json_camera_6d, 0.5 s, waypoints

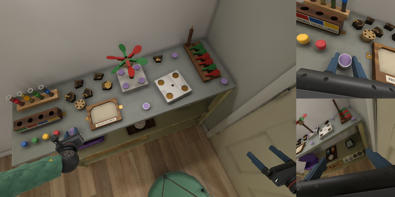R 462 218 649, -30 -52 80, 95 -13 28, 110. L -397 172 829, -33 -41 85, 89 -43 14, 35. Base. Camera 1696, -5 -41 -91
{"right": {"position": [0.462, 0.218, 0.649], "rotation": [0.044, -0.847, -0.529, 0.951, -0.126, 0.281], "gripper": 0.110}, "left": {"position": [-0.397, 0.172, 0.829], "rotation": [-0.309, -0.807, -0.504, 0.892, -0.430, 0.141], "gripper": 0.035}, "base": [0.000, 0.000, 0.000]}

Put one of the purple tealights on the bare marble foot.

{"right": {"position": [0.462, 0.218, 0.649], "rotation": [0.045, -0.847, -0.530, 0.951, -0.126, 0.282], "gripper": 0.110}, "left": {"position": [-0.279, 0.078, 0.803], "rotation": [-0.213, -0.836, -0.505, 0.956, -0.285, 0.068], "gripper": 0.034}, "base": [0.000, 0.000, 0.000]}
